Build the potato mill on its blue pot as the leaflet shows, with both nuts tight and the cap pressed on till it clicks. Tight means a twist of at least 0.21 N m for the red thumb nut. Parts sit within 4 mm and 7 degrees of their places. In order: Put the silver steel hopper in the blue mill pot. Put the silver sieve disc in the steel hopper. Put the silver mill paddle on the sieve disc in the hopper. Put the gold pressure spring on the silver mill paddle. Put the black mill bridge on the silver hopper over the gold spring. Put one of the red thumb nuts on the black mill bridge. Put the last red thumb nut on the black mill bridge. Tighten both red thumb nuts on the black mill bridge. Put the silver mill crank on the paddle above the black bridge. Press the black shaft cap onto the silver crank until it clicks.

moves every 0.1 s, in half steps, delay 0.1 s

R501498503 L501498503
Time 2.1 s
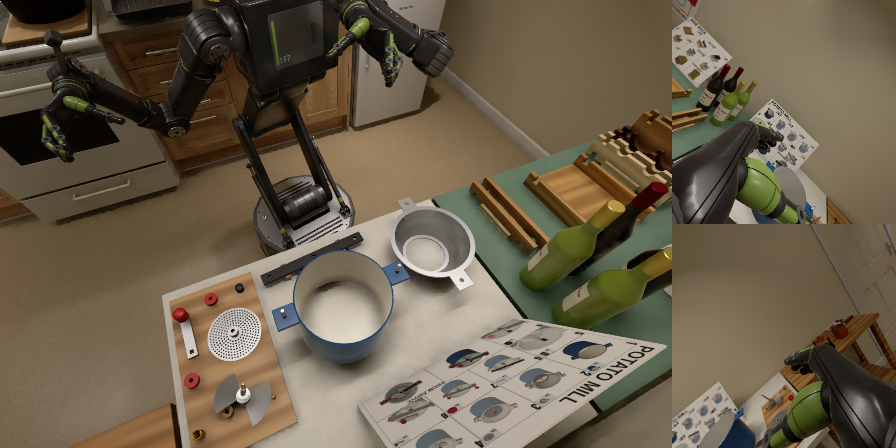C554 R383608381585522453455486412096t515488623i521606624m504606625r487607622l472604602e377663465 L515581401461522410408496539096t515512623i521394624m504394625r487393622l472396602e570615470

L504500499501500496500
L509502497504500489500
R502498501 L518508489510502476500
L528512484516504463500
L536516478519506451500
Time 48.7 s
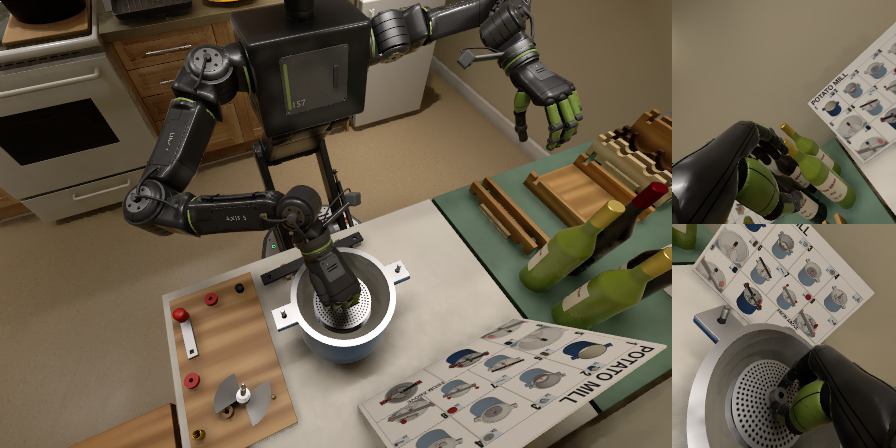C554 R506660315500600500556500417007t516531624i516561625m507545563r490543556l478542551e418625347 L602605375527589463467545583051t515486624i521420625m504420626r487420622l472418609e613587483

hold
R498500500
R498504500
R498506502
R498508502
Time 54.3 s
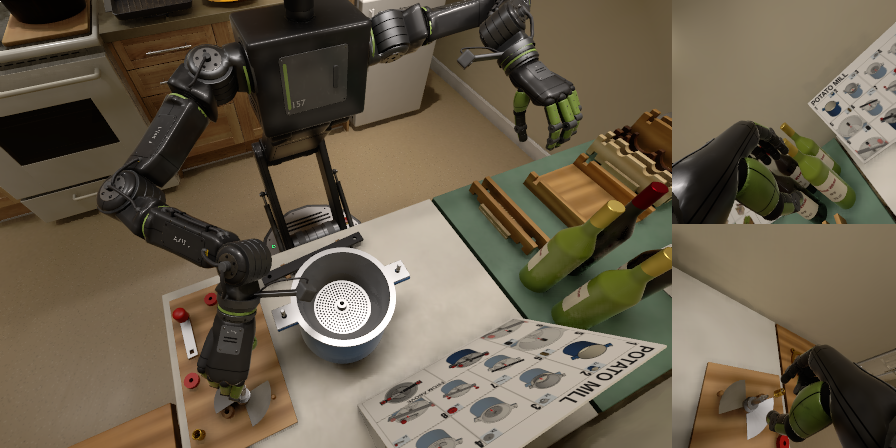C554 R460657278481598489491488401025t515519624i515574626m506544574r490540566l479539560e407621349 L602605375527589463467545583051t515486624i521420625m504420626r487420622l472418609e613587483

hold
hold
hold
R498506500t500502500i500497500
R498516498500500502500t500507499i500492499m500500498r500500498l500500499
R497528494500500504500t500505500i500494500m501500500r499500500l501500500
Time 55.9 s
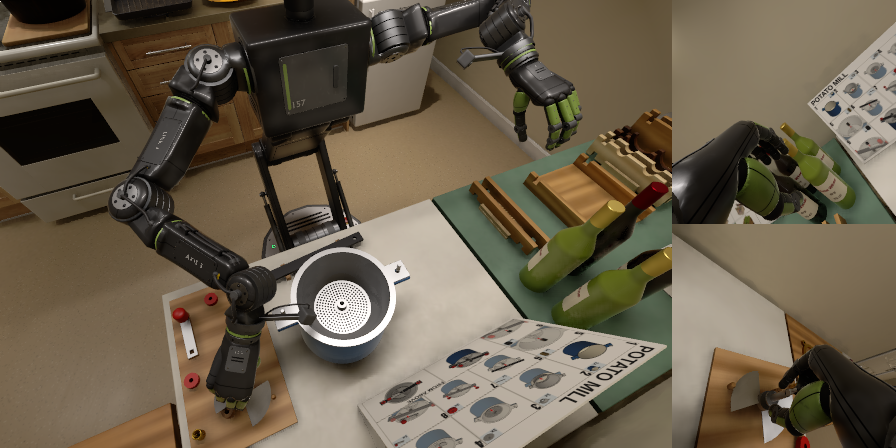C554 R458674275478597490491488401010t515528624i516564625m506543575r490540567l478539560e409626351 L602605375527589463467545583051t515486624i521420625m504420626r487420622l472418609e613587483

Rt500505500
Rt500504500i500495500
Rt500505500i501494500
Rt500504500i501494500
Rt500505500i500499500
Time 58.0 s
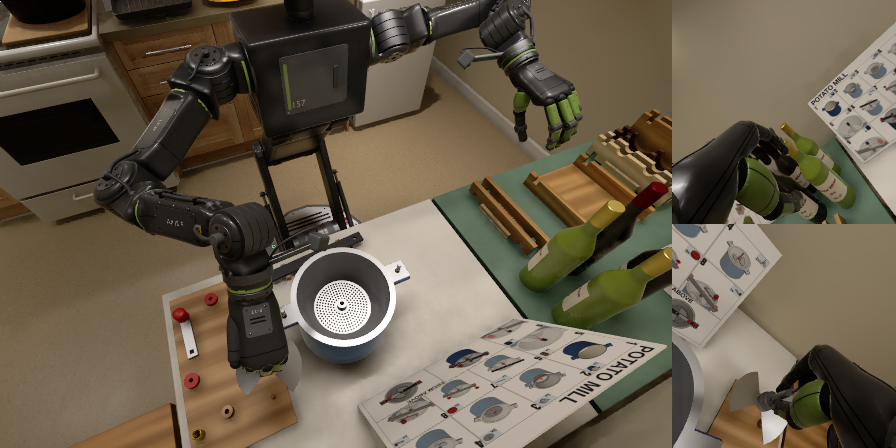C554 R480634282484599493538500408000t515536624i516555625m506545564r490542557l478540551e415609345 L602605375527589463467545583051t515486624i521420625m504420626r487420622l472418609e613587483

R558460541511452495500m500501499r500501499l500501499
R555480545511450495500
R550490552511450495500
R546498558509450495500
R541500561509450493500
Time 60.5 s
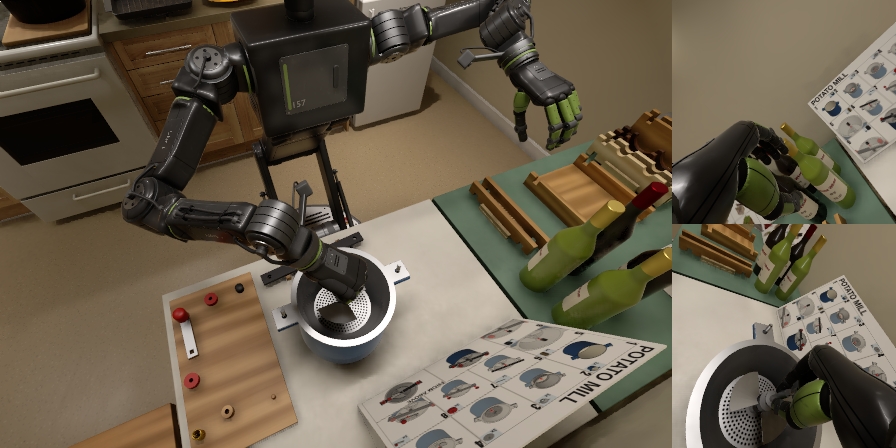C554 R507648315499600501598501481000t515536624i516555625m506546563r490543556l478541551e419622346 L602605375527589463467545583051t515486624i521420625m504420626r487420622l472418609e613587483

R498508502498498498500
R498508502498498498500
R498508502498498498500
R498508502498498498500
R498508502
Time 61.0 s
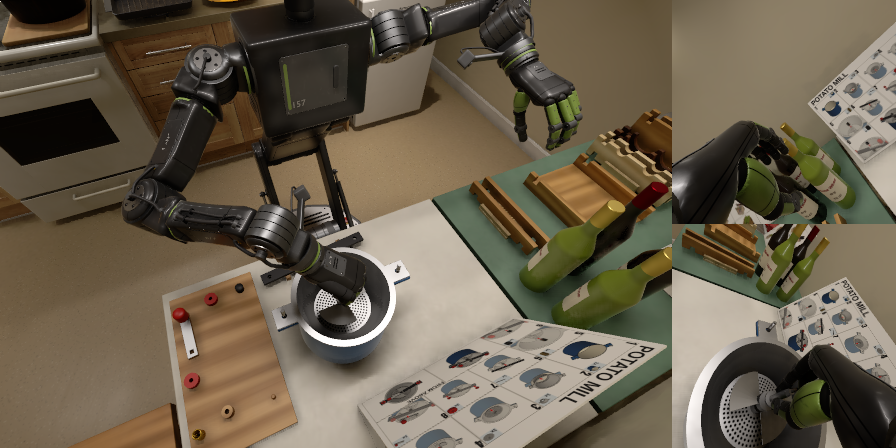C554 R507651315501600499599499483000t515536624i516556625m506546563r490543556l478541551e417624347 L602605375527589463467545583051t515486624i521420625m504420626r487420622l472418609e613587483

R498508502
R498508502
R498496502
hold
R498498500
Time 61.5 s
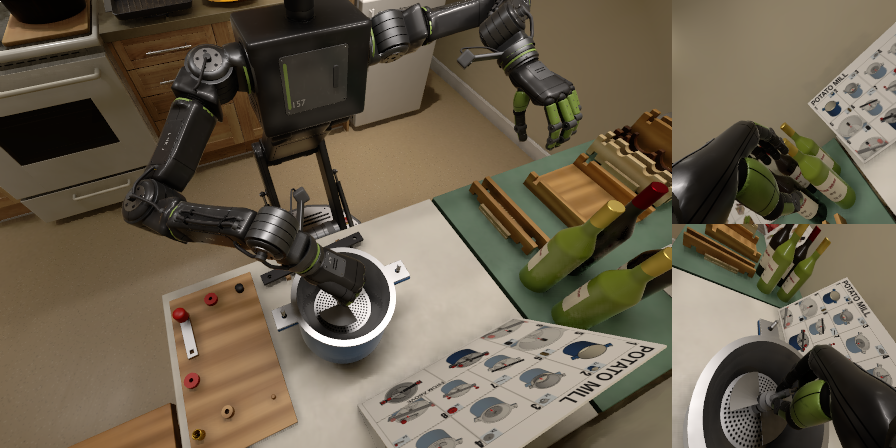C554 R507651315501600499599499483000t516536624i516556626m506546563r490543556l478541551e417624347 L602605375527589463467545583051t515486624i521420625m504420626r487420622l472418609e613587483

hold
hold
hold
R498494502
R498492502
R498490502
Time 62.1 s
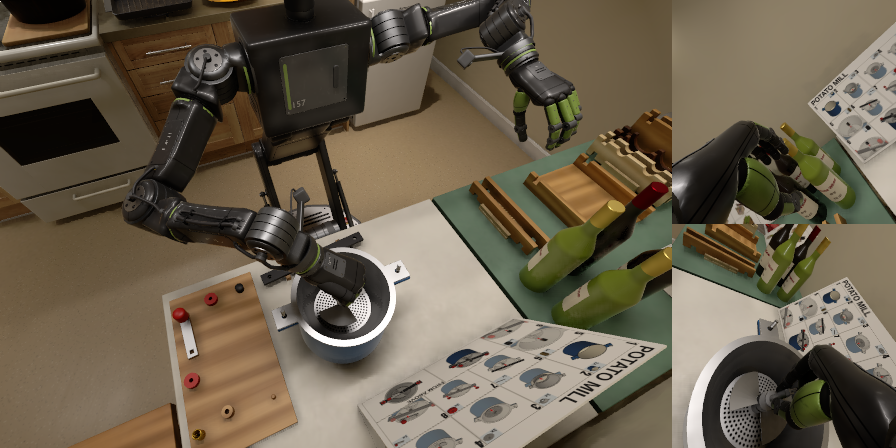C554 R507651315501600499599499483000t516536624i516556626m506546563r490543556l478541551e417624347 L602605375527589463467545583051t515486624i521420625m504420626r487420622l472418609e613587483

R498490502
hold
R498494502
hold
hold
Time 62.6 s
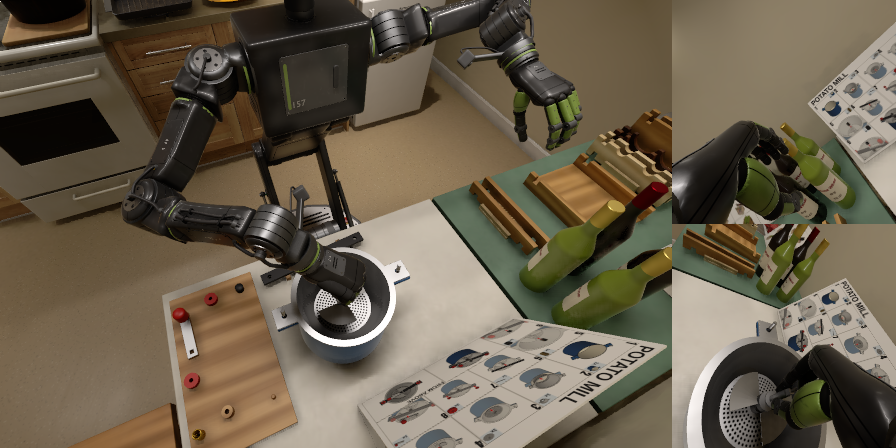C554 R507650315501600499599499483000t516536624i516556626m506546563r490543556l478541551e417624347 L602605375527589463467545583051t515486624i521420625m504420626r487420622l472418609e613587483

hold
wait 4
R496498500
R496498500500498500500
R496500500500496498500
R496502500498496498500
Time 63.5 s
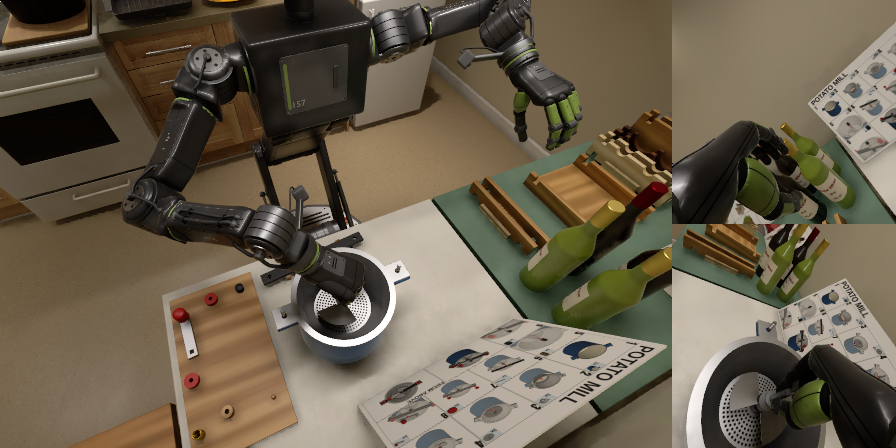C554 R506650315501600499599499485000t516536624i516556626m506546563r490543556l478541551e417624347 L602605375527589463467545583051t515486624i521420625m504420626r487420622l472418609e613587483

R496506500498498498500
R498506500
R498508500
R498508502
R498510502
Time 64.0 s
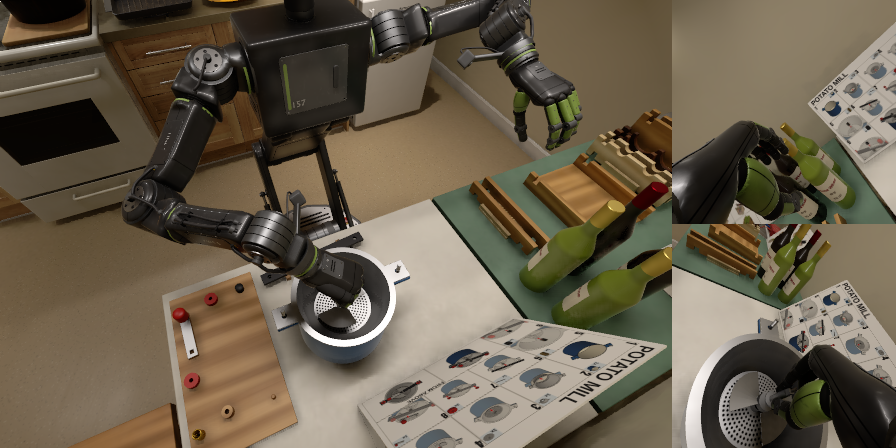C554 R506653314502600499599498486000t516536624i516556626m506546563r490543556l478541551e417625348 L602605375527589463467545583051t515486624i521420625m504420626r487420622l472418609e613587483

R498508502
R498508502
R500504502
R500502502
hold
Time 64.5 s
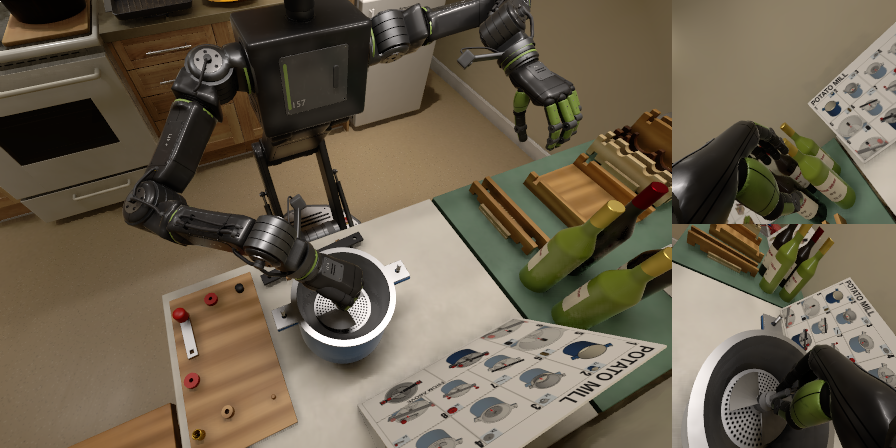C554 R506655314502600499599498486000t516536624i516556626m506546563r490543556l478541551e417626348 L602605375527589463467545583051t515486624i521420625m504420626r487420622l472418609e613587483

R498500502
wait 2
Rt501506498i501494498
Rt500499500i500499500
Rt500498500i500502500
Rt500496500i499504500
Rt500490500i499512499m500500502r500499502l500499501
Ri499512500m500498507r500500504l501498505
Rt500495500i500507500m500499504r500499504l500499504
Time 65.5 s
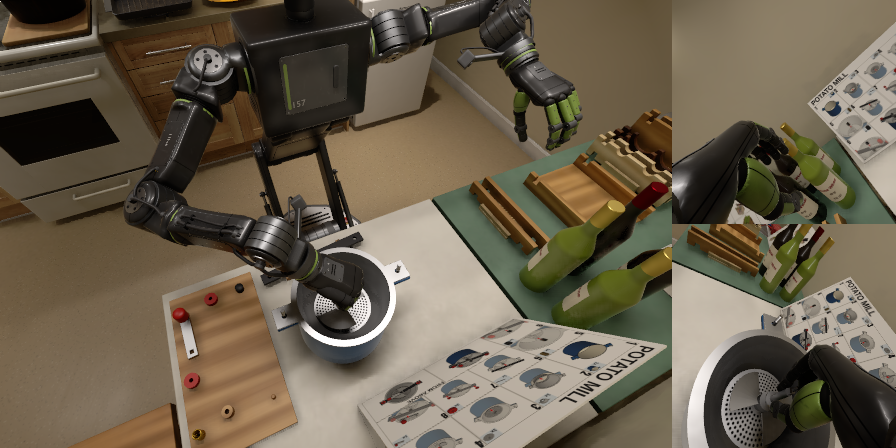C554 R506655314502600499599498486012t515528624i515564625m507545564r490543557l478541551e417626348 L602605375527589463467545583051t515486624i521420625m504420626r487420622l472418609e613587483

R498498502i500502500m500499506r500497504l500499503
Rm500501504r500498504l501499504
Rr500499505
R498492500m500500502l501500503
R498484502
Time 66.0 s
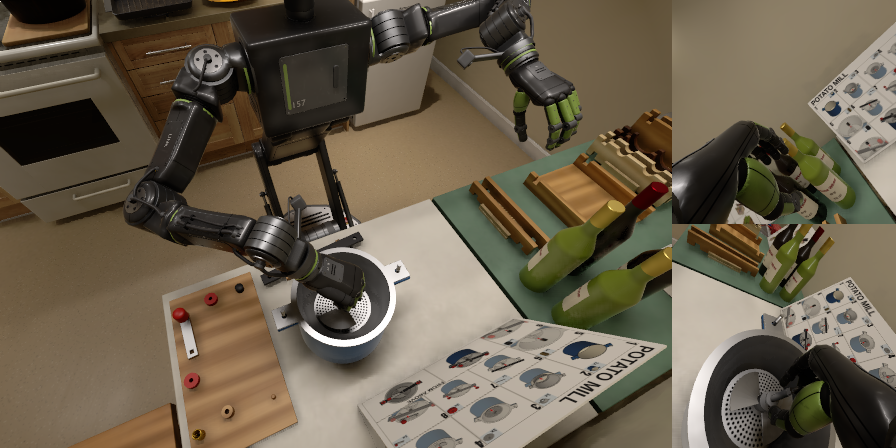C554 R506655314502600499599498486016t515525624i515569625m507545572r490540565l479539558e417626348 L602605375527589463467545583051t515486624i521420625m504420626r487420622l472418609e613587483

R498468502m500500502r500500501l500500501
R498450502m500500502l500500501
R496436500
R492432499496502498500
R481440492489510493500
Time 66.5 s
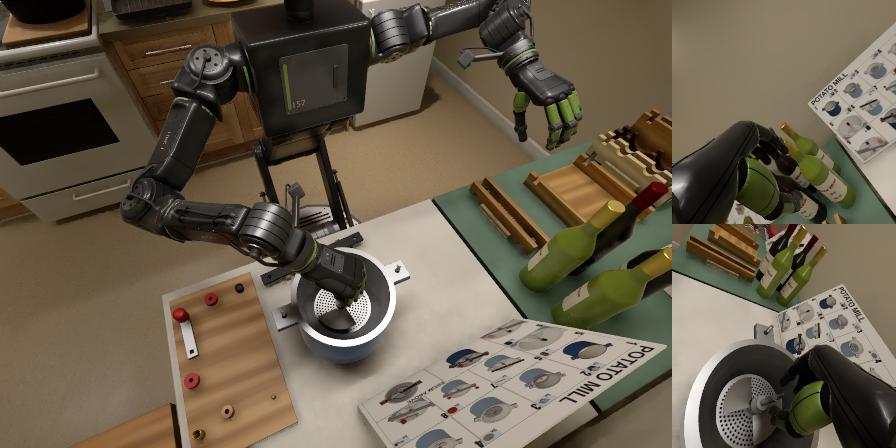C554 R506644314503600498599497485016t515525624i515569625m507544574r490540566l479539560e417621346 L602605375527589463467545583051t515486624i521420625m504420626r487420622l472418609e613587483

R466456482481518488500
R449476470474528481500t500498500i500501500
R436492459465538474500
R427504453463542472500t500496500i500504500
R423508449467544474500
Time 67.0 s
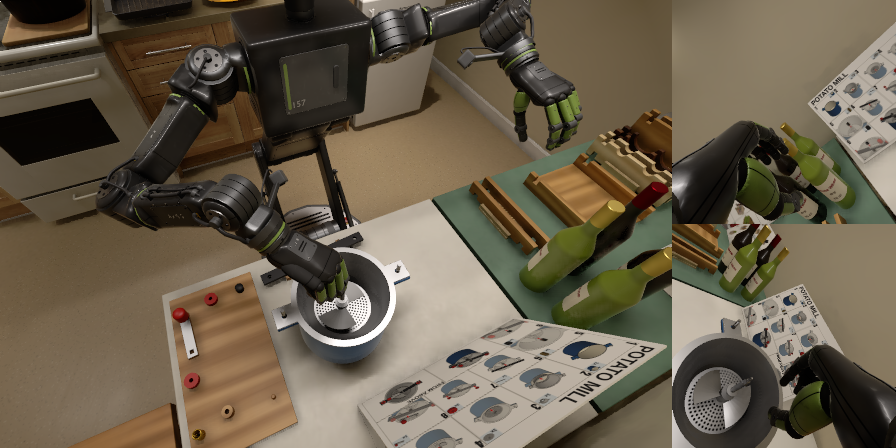C554 R494636305515595472590476465018t515524624i516570625m507544574r490540566l479539560e398623355 L602605375527589463467545583051t515486624i521420625m504420626r487420622l472418609e613587483

R422516445475546475500t500495500i500506500
R422528441484548478500e451516545
R421542437492548481500t500497500
R421552435498548484500t500498500
R421560437504548484500
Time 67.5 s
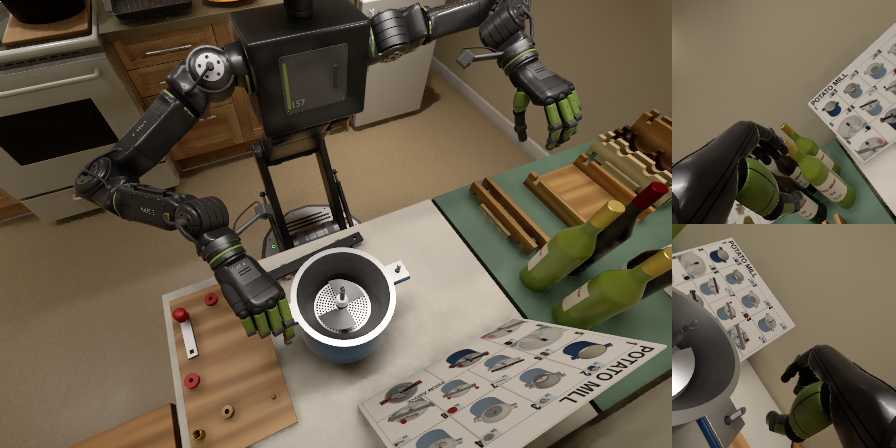C554 R473643289515585450562452438027t515518624i515576625m507544574r490540566l479539560e386629366 L602605375527589463467545583051t515486624i521420625m504420626r487420622l472418609e613587483

R421562437506546485500
R423560437512546485500
R425558435523546489500
R429554436535544492500
R433552438547542495500
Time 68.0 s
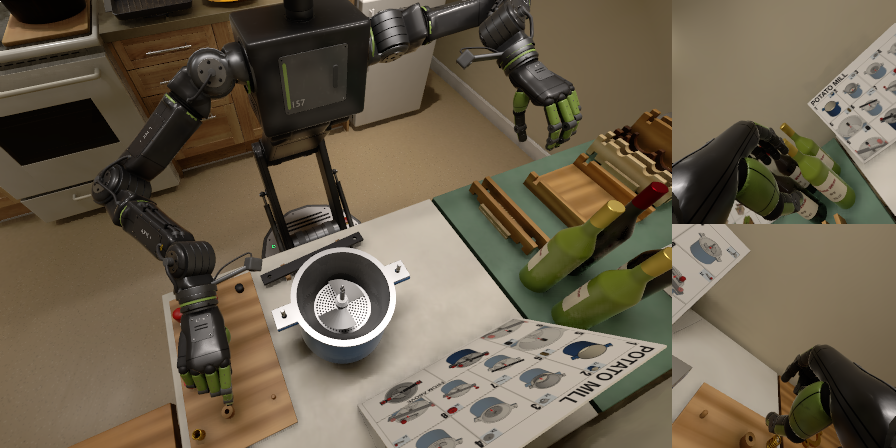C554 R452660271505590457524458413028t515517624i515576625m507544574r490540566l479539560e391636366 L601605375527589463467545583051t515486624i521420625m504420626r487420622l472418609e613587483

R442548445549538497500
R449542450549534497500
R462532463540526499500
R476520477526516501500
R487510488514508502500
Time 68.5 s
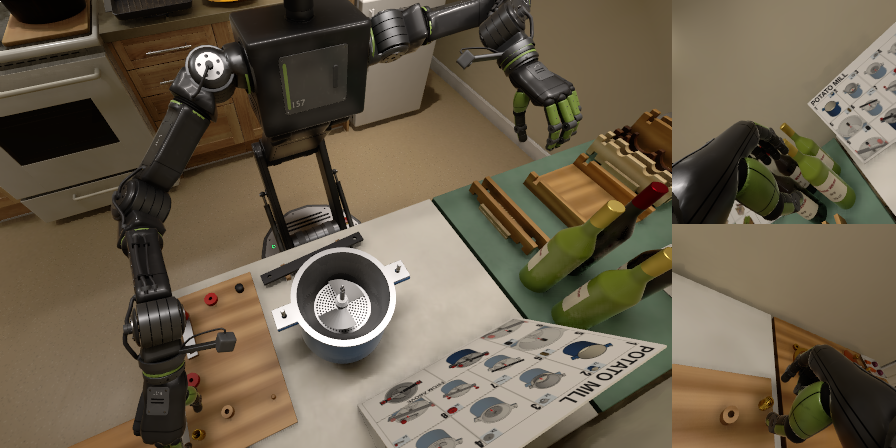C554 R437672260501600496493496400028t515517624i515576625m507544574r490540566l479539560e407632354 L602605375527589463467545583051t515486624i521420625m504420626r487420622l472418609e613587483

R494502497506504501500
hold
hold
hold
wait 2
R502496500
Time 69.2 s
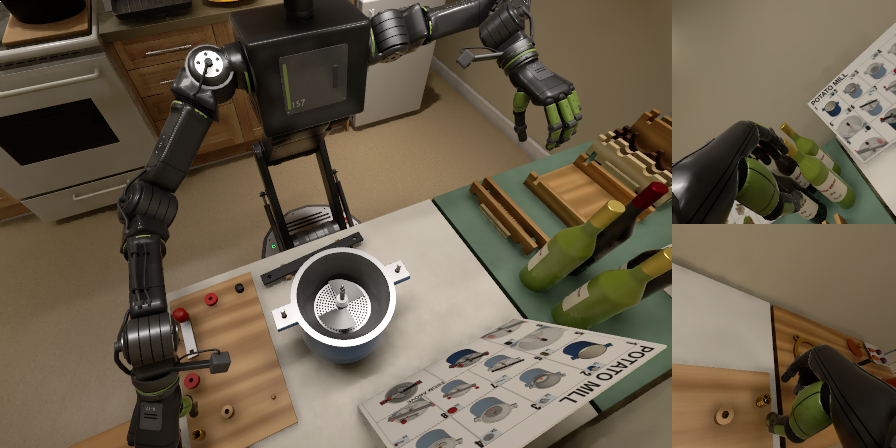C554 R436674259500600501490500400028t515517624i515576625m507544574r490540566l479539560e409631353 L602605375527589463467545583051t515486624i521420625m504420626r487420622l472418609e613587483

hold
hold
hold
R500506502t500505500i500495500
R498514502
R498526502t500505500i500495500
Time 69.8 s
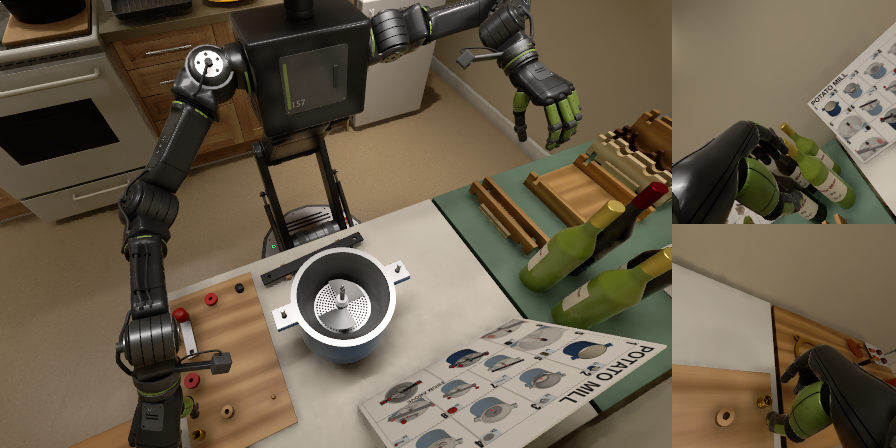C554 R436675259500600500490500400022t515521624i516573625m507544574r490540566l479539560e409632353 L602605375527589463467545583051t515486624i521420625m504420626r487420622l472418609e613587483

R500532502t500503500
R500534500t500507499i500493499m500499497r500500498l500501498
R498532500t500501500i500498500m500499500r499500500l500501500
R500524502t500499500i500501500r500500501l500500501
R500512502t500502500i500497500r500500501
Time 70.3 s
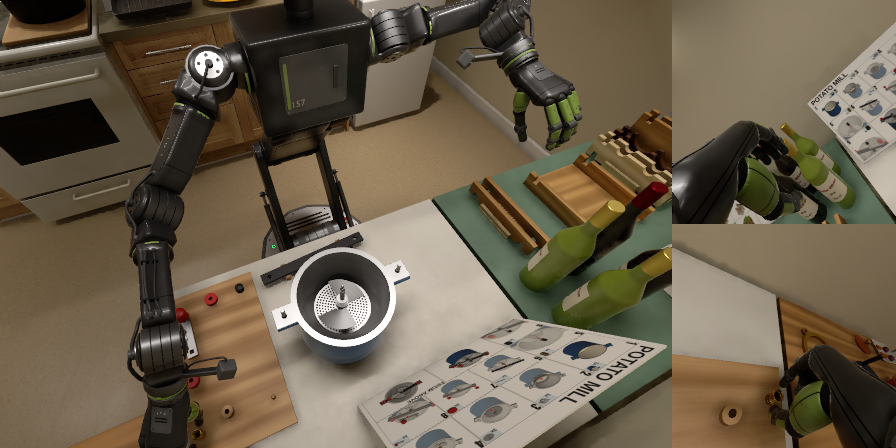C554 R436684259500600501490501400016t515525624i516568625m507543574r490540566l479539559e411635354 L602605375527589463467545583051t515486624i521420625m504420626r487420622l472418609e613587483

R500502502
Rt500504500
R500498502t500503500i500497500
Rt500503500i500497500
Rt500503500i500497500
Rt500503500i500497500
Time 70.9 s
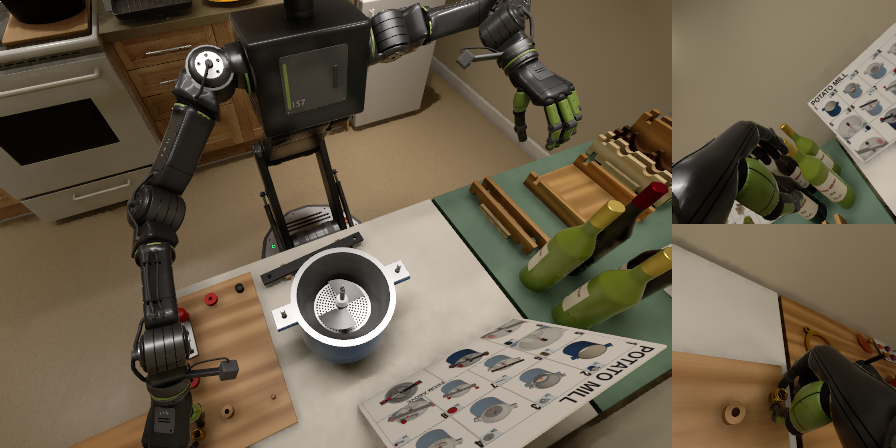C554 R436685259500600500490500400008t515530624i516563625m507543574r490540566l478539560e411635354 L602605375527589463467545583051t515486624i521420625m504420626r487420622l472418609e613587483

Rt500503500i500497500
R498496502t499504500i500496500
R500488502t500502499i500498499l500500499
R502476504t501506498i501494498m500500498r500500498l500500498
R511456511498498500500t502510496i502490496m500500497r500500497l501500497
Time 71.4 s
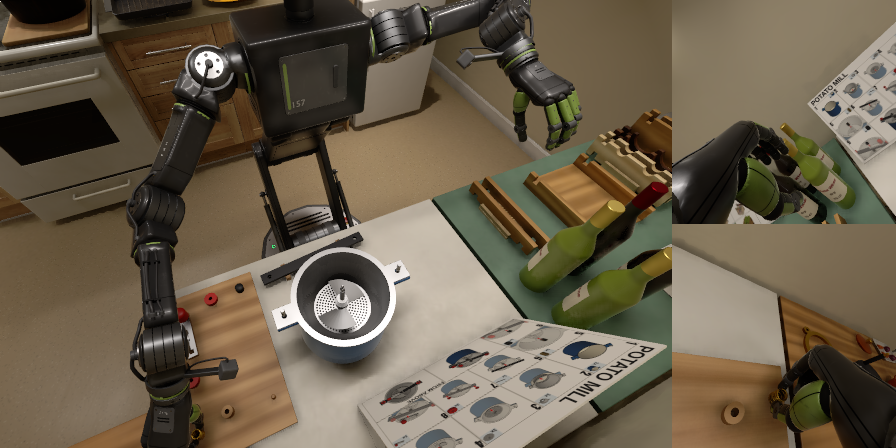C554 R436683259500600500490500400005t515532624i516560625m507543574r490540566l478539559e411635354 L602605375527589463467545583051t515486624i521420625m504420626r487420622l472418609e613587483

R524440523498494500500t501510497m500500497r500500497
R540432537500490500500i501490497m500500497r500500497l501501497e478486502
R555428550502488500500m500500497r500500497
R568426560502486500500m500500497r500500497l501500498
R575426565500482500500m500500497r500500497l500500498
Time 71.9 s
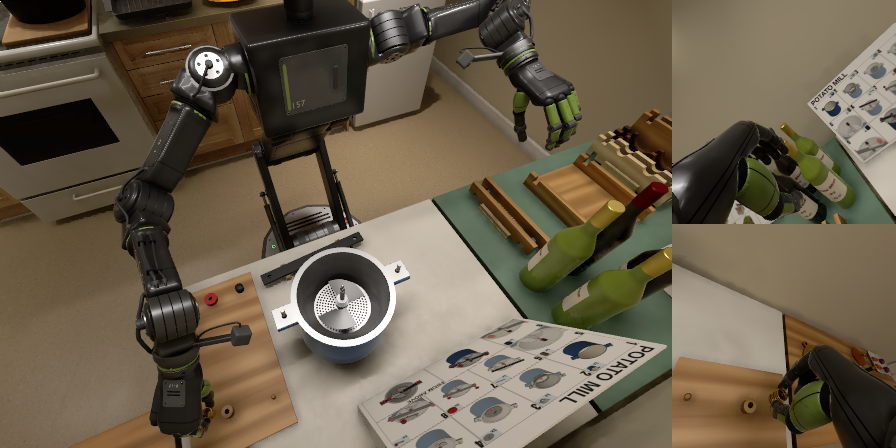C554 R451663270500600500501500400004t516533624i516559625m507543568r490540560l479540555e406632354 L601605375527589463467545583051t515486624i521420625m504420626r487420622l472418609e613587483

R577430567500482500500
R579432567502482500500m500500497r500501497l500500498
R581434568502482500500
R581438568502482500500m500500497l500501498
R583440570500482498500e534486482
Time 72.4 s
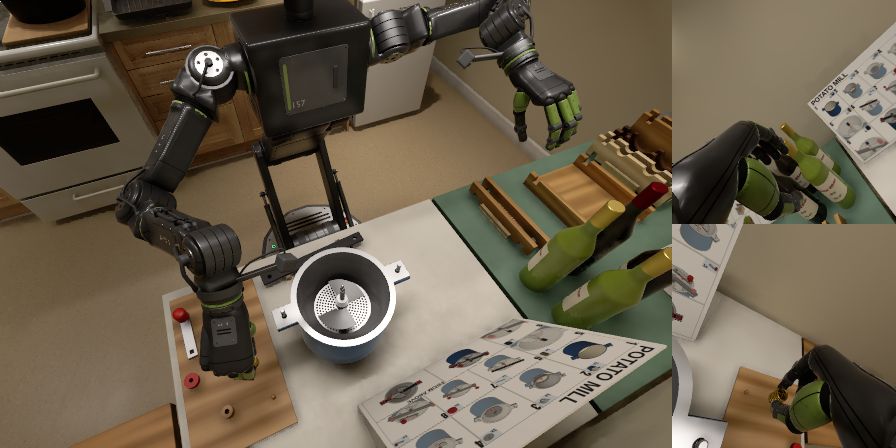C554 R471647286499600500516500401004t516533624i516559625m507544565r490541557l479540552e411630351 L602605375527589463467545583051t515486624i521420625m504420626r487420622l472418609e613587483

R584446572500482498500m500501498r500501499
R584454572502480500500
R586460572502480500500
R586468572500480500500r499501499l500501500
R581476570500482500500
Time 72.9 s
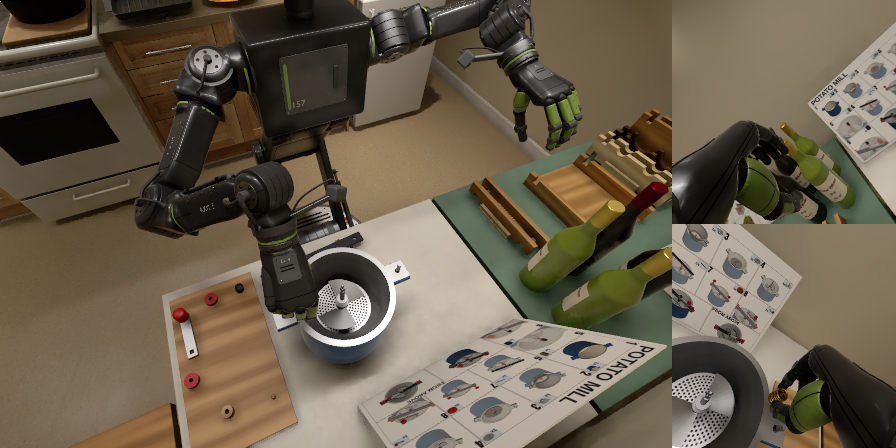C554 R495636305500600500533500406004t516533624i516559625m507545563r490542556l478541551e424627347 L602605375527589463467545583051t515486624i521420625m504420626r487420622l472418609e613587483

R564490558500486500500
R544502539500490500500
R524510523502494500500
R509514509502496498500
hold
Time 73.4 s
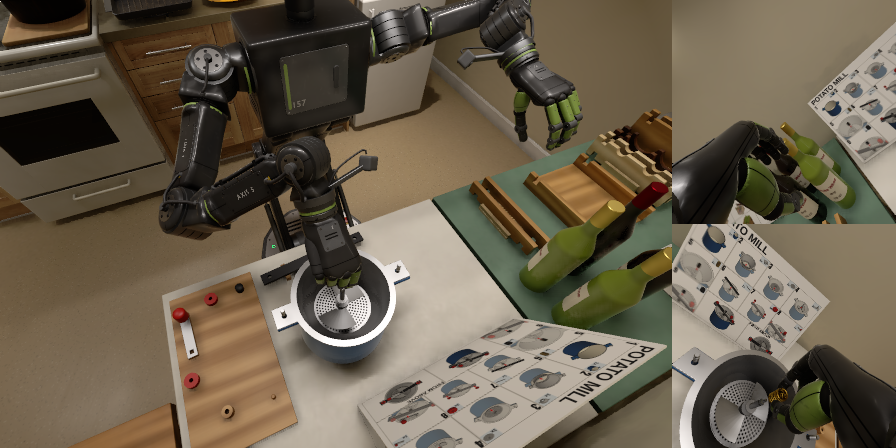C554 R506637315500600500541500409004t516533624i516559625m507545563r490542556l478542551e432628346 L602605375527589463467545583051t515486624i521420625m504420626r487420622l472418609e613587483

hold
hold
R498498502
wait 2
R496498502
R494500501
hold
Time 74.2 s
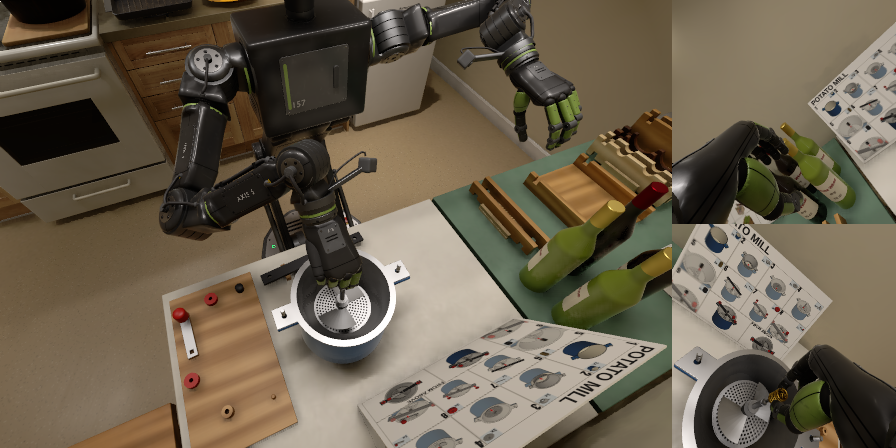C554 R506637315500600500541500409004t516533624i516559625m507545563r490542556l478542551e432629347 L602605375527589463467545583051t515486624i521420625m504420626r487420622l472418609e613587483

hold
hold
R498498502500500502500
R498500502
R498504502
R498508502500500502500
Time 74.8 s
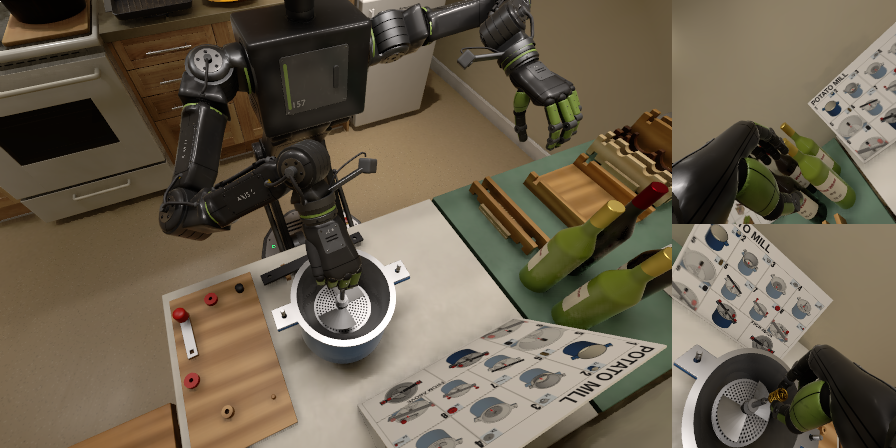C554 R506638315499600500541501409004t516533624i516559625m507545563r490542556l478542551e432629347 L602605375527589463467545583051t515486624i521420625m504420626r487420622l472418609e613587483

R498508502
R498508502500500502500
R498510502
R498510502
R498510502
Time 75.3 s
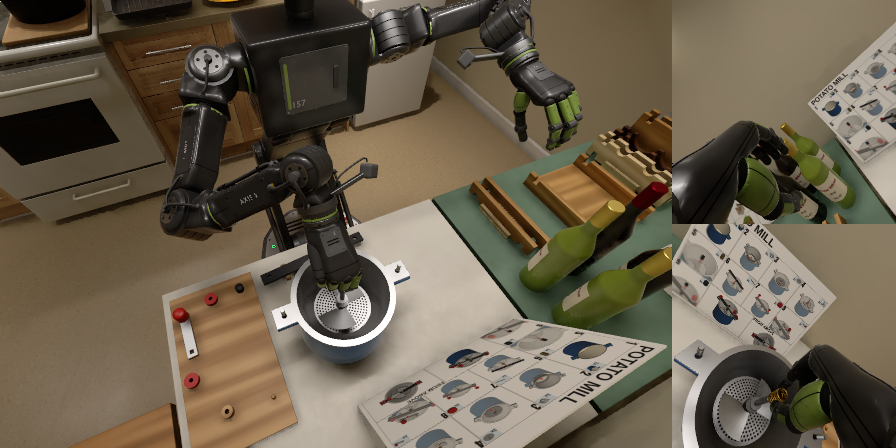C554 R506641315498600500541501409004t516533624i516559625m507545563r490542556l478542551e432630347 L602605375527589463467545583051t515486624i521420625m504420626r487420622l472418609e613587483

R496508502
R496508502
R498510502
R498510500
R498510500
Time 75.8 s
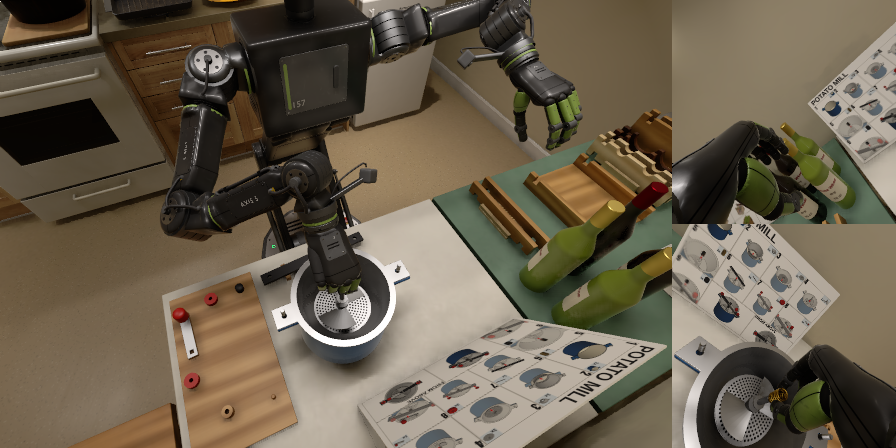C554 R506644315498600500542501409004t516533624i516559625m507545563r490542556l478542551e431632348 L602605375527589463467545583051t515486624i521420625m504420626r487420622l472418609e613587483

R496508502
R496508502
R498508502
R498510502
R498498502
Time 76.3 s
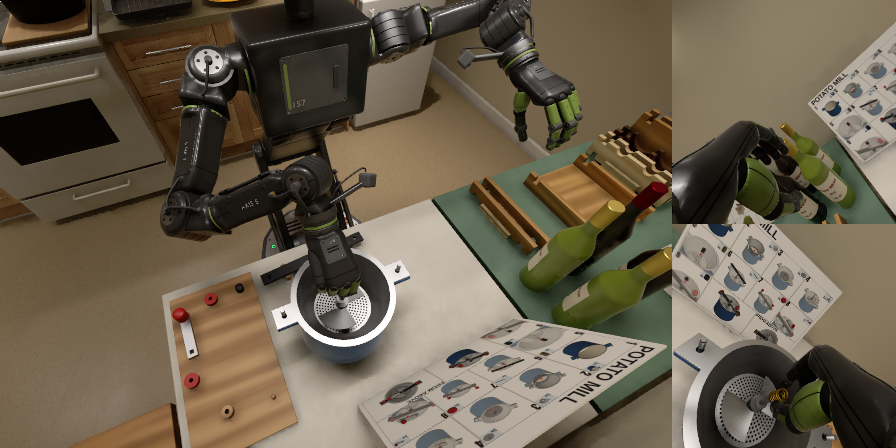C554 R506646315498600500542500409004t515533624i516559625m507545563r490542556l478542551e430633349 L602605376527589463467545583051t515486624i521420625m504420626r487420622l472418609e613587483

hold
hold
hold
hold
hold
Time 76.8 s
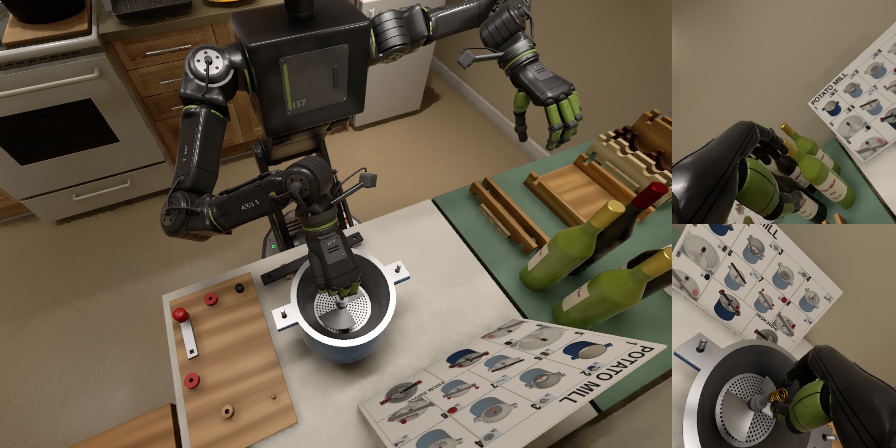C554 R506646315498600500542501409004t515533624i516560625m507545563r490542556l478542551e431633348 L602606375527589463467545583051t515486624i521420625m504420626r487420622l472418609e613587483

R496492502
R496486500
R498482500
R498478502
R498476502
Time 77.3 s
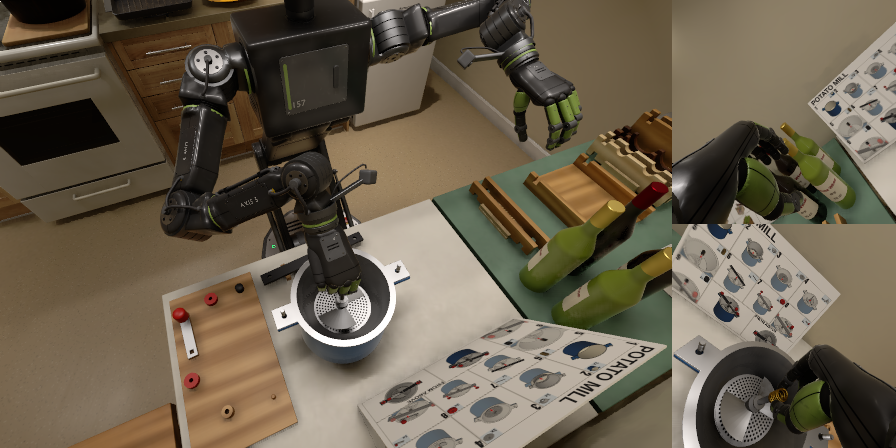C554 R506643315498600500542501409004t515533624i516560625m507545563r490542556l478542551e431631348 L602605375527589463467545583051t515486624i521420625m504420626r487420622l472418609e613587483

R498476502
R498480502
R498486502
R496492502
hold
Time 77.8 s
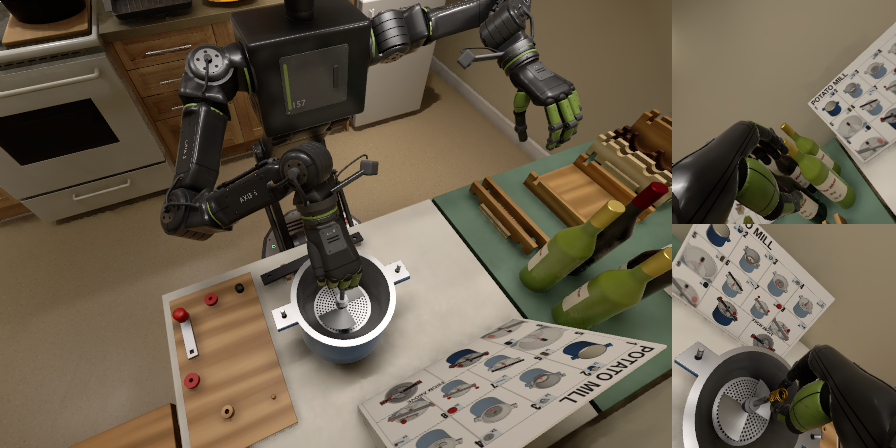C554 R506638315498600500542501409004t515533624i516560625m507545563r490542556l478542551e432629347 L602605375527589463467545583051t515486624i521420625m504420626r487420622l472418609e613587483

hold
R498498500
hold
R498500502
R498502502
R498504502
